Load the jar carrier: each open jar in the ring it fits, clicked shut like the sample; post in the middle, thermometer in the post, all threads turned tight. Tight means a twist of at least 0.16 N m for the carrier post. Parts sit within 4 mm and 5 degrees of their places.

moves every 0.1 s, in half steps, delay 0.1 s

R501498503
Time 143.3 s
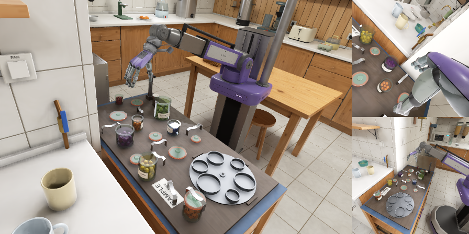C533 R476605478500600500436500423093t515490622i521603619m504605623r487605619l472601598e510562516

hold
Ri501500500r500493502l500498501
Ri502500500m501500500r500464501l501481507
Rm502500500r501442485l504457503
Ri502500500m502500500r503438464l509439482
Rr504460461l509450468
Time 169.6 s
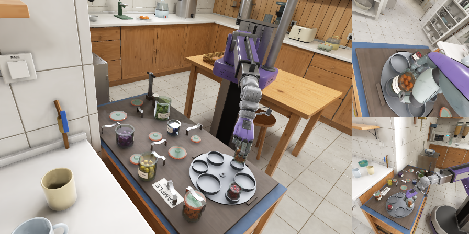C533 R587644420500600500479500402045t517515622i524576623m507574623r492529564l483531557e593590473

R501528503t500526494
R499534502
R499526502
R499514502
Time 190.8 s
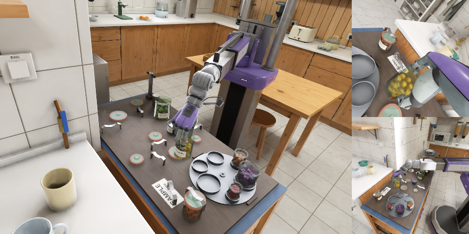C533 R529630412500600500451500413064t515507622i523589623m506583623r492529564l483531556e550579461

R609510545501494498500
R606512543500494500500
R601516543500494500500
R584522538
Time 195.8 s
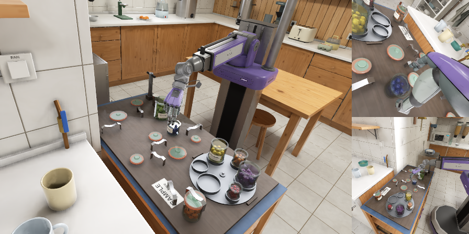C533 R517642469500600500467500405084t515498622i523597621m507597623r491532579l482532570e540589515

R500514500t500503500i500497501m500497500
R500530500t500504501i500498501m500498500r500500499
R500542500t501512501i500495501m500494500r500499496l501500498
R502546501t500501500i500498500m500499500r500500499l500500501
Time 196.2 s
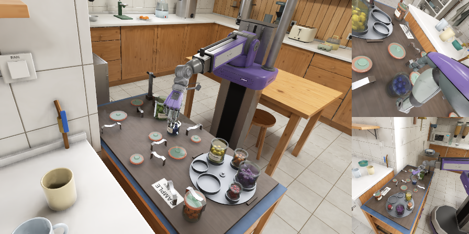C533 R517647469500600500467500405079t515501622i523595622m507595623r491532578l482532570e540591514

R502540501t500507500i500496501m500496500r500499499l501500500
R501528503t500496499i500501500m500501500r500500501l500501502
R499514502
hold
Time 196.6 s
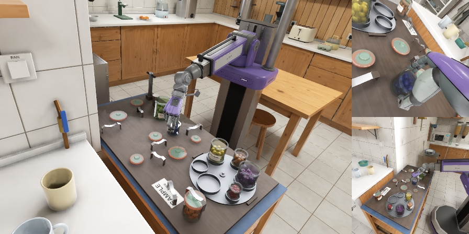C533 R518654469500600500467500405072t515505622i523592622m507592623r491531578l482532570e540598514

hold
Rt500499500
hold
Rt500503500i500497501m500497500
Rt500505500i500495501m500495500
hold
Rt500504500i500495500m500495500
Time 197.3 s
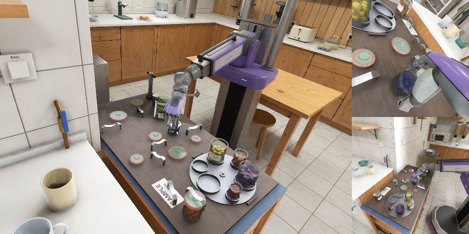C533 R518654469500600500467500405071t515504622i523591623m507591623r491531579l482533570e540598514

Rt500503500m500495500
Ri500496500m500495500
Rt500502500i500495500m500495500
Rt500503500i500493500m500495500
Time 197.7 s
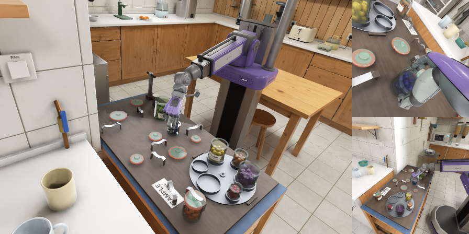C533 R518654469500600500467500405061t515509622i523585623m506585623r491531579l482533570e540598514

Rt500503500i500499500m500495500
Rt500499500m500495500
Rt500501500i500498500m500499500
Rt500510499i500492500m500495499r500499497l501500499
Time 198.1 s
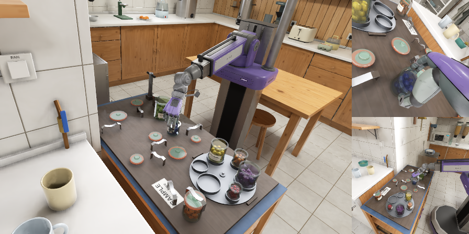C533 R518654469500600500467500405057t515510622i523584623m506581623r491531579l482533570e540598514

Rt501520498i499488500m500491498r500499496l501499496
Rt501525496i499487500m499488497
Ri499488499r500499496l502499496
Rt501526495i499487499m500488497r500499496l502500496
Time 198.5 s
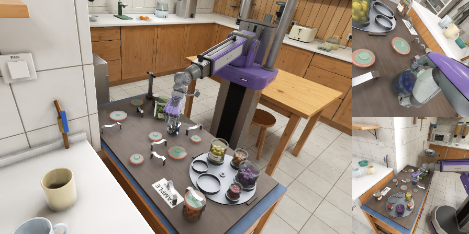C533 R518654469500600500467500405054t515511622i524580623m506579623r492531576l482532567e540598514

Rr500499496l501500496
Ri499489499r500499496l501499496
R499490502r500499496l500499496
R499476502r500499496l500500496
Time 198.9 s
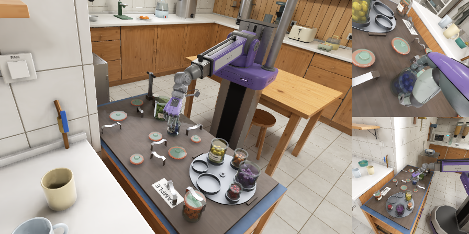C533 R518654469500600500467500405053t515511623i524579623m507579623r492529572l483531562e540598514

R505456494500498500500r500499496l500500497
R513442477500496500500r500499496l500500498
R526444452500492500500
R537464427500486500500t502525494r500500497
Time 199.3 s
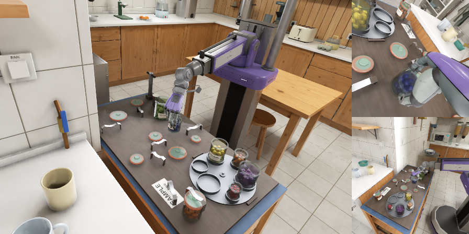C533 R519647467500600500469500405053t515511623i524579623m507579623r492528567l483531558e541592512

R545480410500482500500
R547488405500482500500
R550492404498482499500
R550494404498482499500
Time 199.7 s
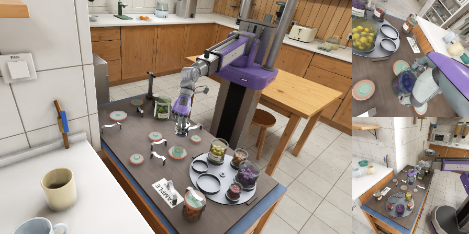C533 R527642449500600501480501402053t516511623i524580623m507579623r492528566l483531557e544588497

R549496406498482499500i499488499m499487497r500501498
R549498406498482499500
R547502409498484499500
R546508413498484499500
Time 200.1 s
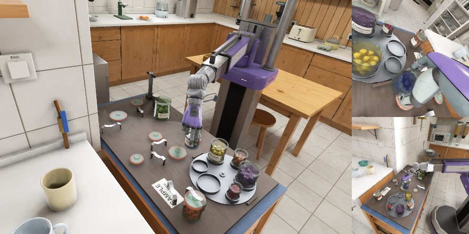C533 R538641429500600501493501400053t516511623i524580623m506579623r492529565l483531557e549588478

R536512431497486501500
R525518454497490501500
R513516477
hold
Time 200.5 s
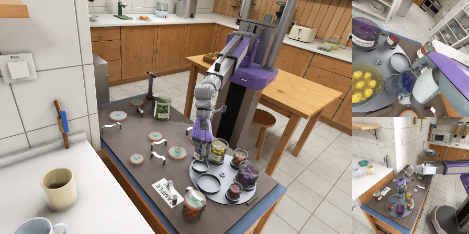C533 R546645414499600501502501400053t516511623i524580623m506579623r492529565l483531557e552591464

hold
hold
hold
R499512502
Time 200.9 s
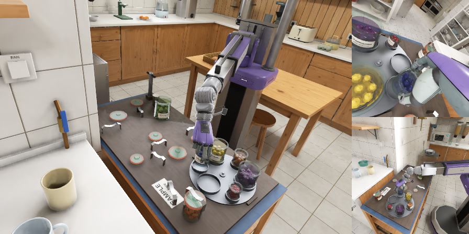C533 R546646412499600500503501400053t516511623i524580623m506579623r492529565l483531557e553592463

R499528502
R499534502
R500526504
R500514504
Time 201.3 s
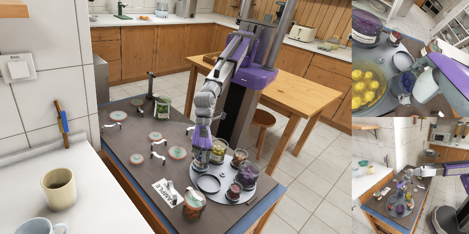C533 R546652412499600500503501400053t516511623i524580623m506579623r492529565l483531557e552596462

Rt500525494r500500498l501500500
hold
hold
Rt500513498i500494500m500494499r500500499
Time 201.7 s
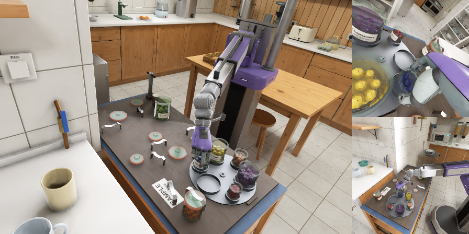C533 R546653412499600501503501400053t515512623i524580623m506579623r492529564l483531557e553598462

R499498502t501500500i500501500m500499500r500500501l500500501
Rt501499500m500501500
hold
Rt500499500i499500500m500501500
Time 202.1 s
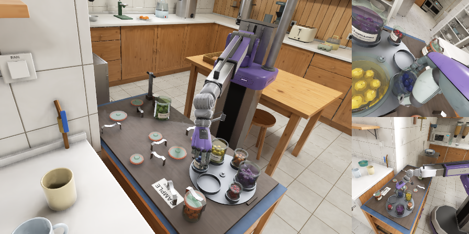C533 R546653412499600501503501400057t516510623i524582623m506581623r493529565l483531557e553598462

Rt500499500i500501500r500500499
Rt500495500i500505500m500505500r499500500
R499494502t500493499i500508500m500508500r499500503l500499505
R499478502t500491499i500511499m500511500r499502506l500501508
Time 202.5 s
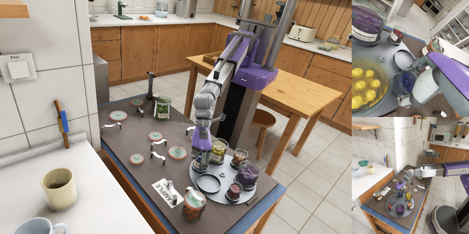C533 R546653412499600501503501400062t516507623i524585623m506584623r492529565l483531557e553598462

R497458507t499491499i500510498m500511500r499502508l500500506
R488442526t499491500i500509498m500512500r500501506l500502509
R478438549t500491500i500509498m500511500r500500505l500501506
R464446574t500493500i500507498m500509500r500501503l500501505
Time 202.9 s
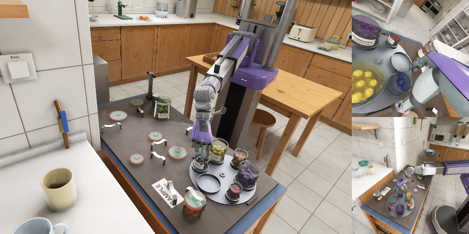C533 R545644415499600500503500400087t515496622i524598621m506598623r492530575l482531566e552592464

R456462592r500501502
R453472599l500501502
R452478601l500501502
R450480600
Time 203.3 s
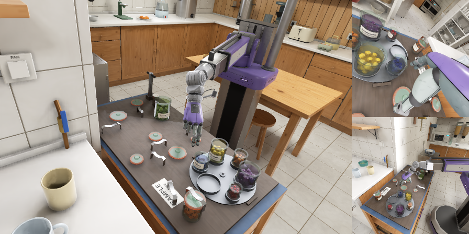C533 R536636434499600500503500400093t515490622i524603619m506605623r492531578l482532569e546585481

R450482600
R450482600
R450484600
R450484602
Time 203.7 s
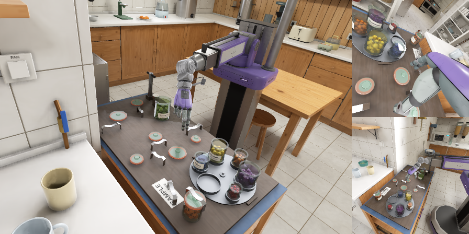C533 R526633454499600500503500400093t515490622i524603619m506605623r492531578l482532570e539581499

R451484603
R450484602
R450484602
R450486600
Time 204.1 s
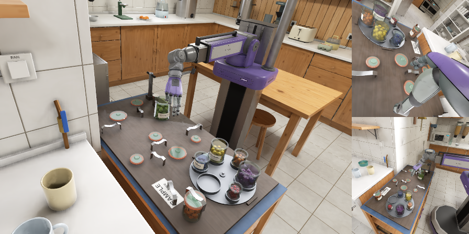C533 R516630475500600499503500400093t515490622i524603619m506605623r492531578l482532570e532579517

R450488600
R453494595
R456500588
R468510567
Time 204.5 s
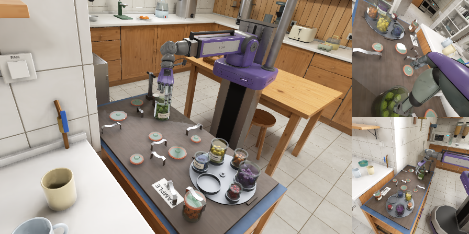C533 R506628495499600499503499400093t515490622i524603619m506605623r492531578l482532570e524577534

R478516543
R490512522
hold
hold
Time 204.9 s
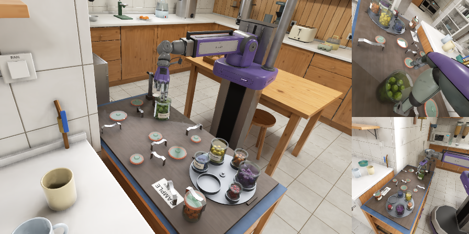C533 R502630503500600500503500400093t515490622i524603619m506605623r492531578l482532570e520579542

hold
hold
R500514500
R500530500
R500544500499500497500
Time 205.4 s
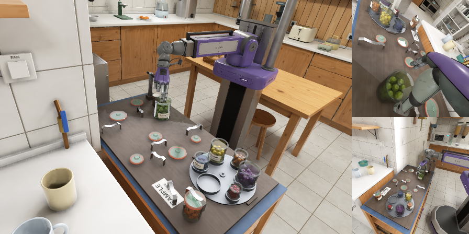C533 R502632503499600500503500400093t515490622i524603619m506605623r492531578l482532570e520580542

R500548500
R499540502500500500500
R499528502
R502514501
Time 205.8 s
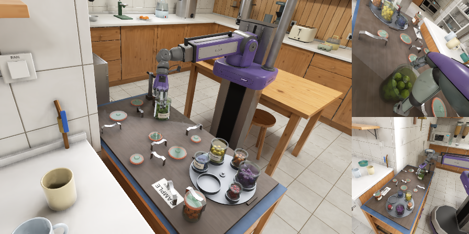C533 R502641503500600500503500400093t515490622i524603619m506605623r492531578l482532570e520587542

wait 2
R499498502
hold
Rt500504500i500497501m500497500
Rt500506500i500496501m500495500
hold
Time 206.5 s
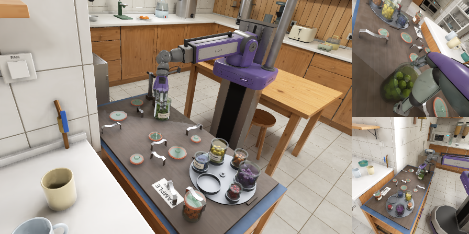C533 R502642503500600500503500400093t515491622i524603619m506604623r492531578l482532570e520589542

Rt500505500i500501500m500496500
Rt500505500i500503499m500496500
Rt500505500m500496500
Rt500500501m500496500
